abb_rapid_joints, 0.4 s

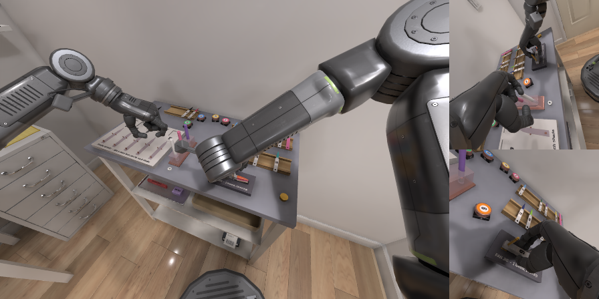R joints 131 13 -122 122 78 -81 136, 431 -73 45, 3 -2 -100, 86 -51 4, 18, tips 15 30 124, 24 63 126, 6 63 125, -10 40 64, -21 39 59. L joints 99 42 -75 80 121 -82 -54, 523 155 139, 0 -6 -100, 6 100 -6, 13, tips 17 -27 106, 18 -67 107, 7 -43 74, -9 -40 66, -21 -39 59. Torso joints 210. Base. Head -8 38. Camera 141 -11 448, 70 -11 -71, -14 -99 2
T_ROB_R: MoveAbsJ [130.9,13.3,-122.4,122.2,77.6,-80.8,136.2], vmax, fine, tool0;
T_ROB_R: g_MoveTo 17.8;
T_ROB_R: Set_thumb [14.7,30.1,124.4];
T_ROB_R: Set_index [23.8,62.8,126.0];
T_ROB_R: Set_middle [6.0,63.0,125.4];
T_ROB_R: Set_ring [-9.6,40.0,64.5];
T_ROB_R: Set_little [-21.4,39.2,58.7];
T_ROB_L: MoveAbsJ [98.8,42.4,-75.0,80.0,121.0,-82.2,-53.6], vmax, fine, tool0;
T_ROB_L: g_MoveTo 12.7;
T_ROB_L: Set_thumb [17.3,-27.4,106.2];
T_ROB_L: Set_index [17.5,-66.8,107.5];
T_ROB_L: Set_middle [6.6,-43.3,74.0];
T_ROB_L: Set_ring [-9.5,-39.9,66.1];
T_ROB_L: Set_little [-21.5,-39.5,59.1];
Set_torso [210.1];
Set_base [0.0,0.0,0.0];
Set_head [-8.0,37.9];

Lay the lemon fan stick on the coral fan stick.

T_ROB_R: MoveAbsJ [133.4,16.4,-121.0,122.9,78.8,-80.5,131.7], vmax, fine, tool0;
T_ROB_R: g_MoveTo 16.8;
T_ROB_R: Set_thumb [15.4,31.0,124.7];
T_ROB_R: Set_index [23.8,62.6,125.0];
T_ROB_R: Set_middle [6.0,62.8,125.0];
T_ROB_R: Set_ring [-9.6,40.0,66.2];
T_ROB_R: Set_little [-21.3,38.8,59.0];
T_ROB_L: MoveAbsJ [98.8,42.4,-75.0,80.1,121.0,-82.2,-53.5], vmax, fine, tool0;
T_ROB_L: g_MoveTo 12.8;
T_ROB_L: Set_thumb [17.2,-27.6,106.3];
T_ROB_L: Set_index [16.8,-66.3,107.4];
T_ROB_L: Set_middle [6.6,-43.3,74.1];
T_ROB_L: Set_ring [-9.5,-39.8,66.1];
T_ROB_L: Set_little [-21.3,-39.5,59.2];
